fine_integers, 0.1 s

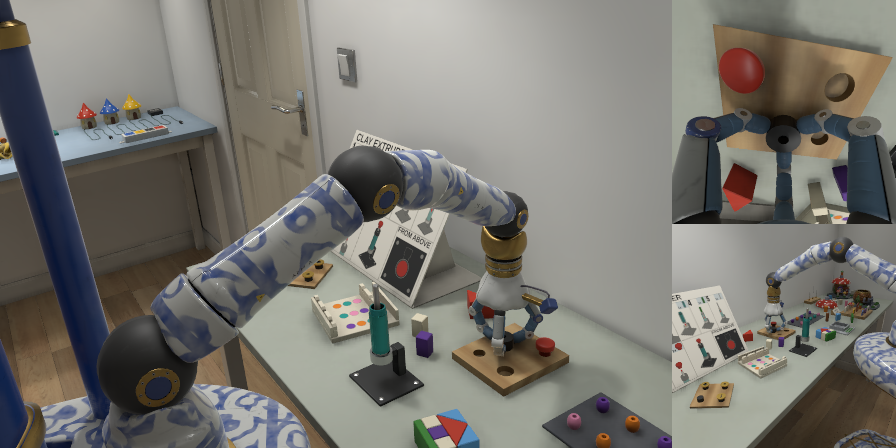R 576 299 821, 0 1 -100, -100 -8 0, 33, tips 0 -25 133, 21 12 133, -21 12 133. Base. Camera 271 -634 1494, 3 92 -40, 99 -8 -9
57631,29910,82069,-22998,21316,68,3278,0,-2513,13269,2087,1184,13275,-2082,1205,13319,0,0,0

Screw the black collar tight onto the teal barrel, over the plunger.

57633,29909,82032,-23000,21318,69,1486,0,-1577,12710,768,477,12415,-718,394,12402,-9,16,0
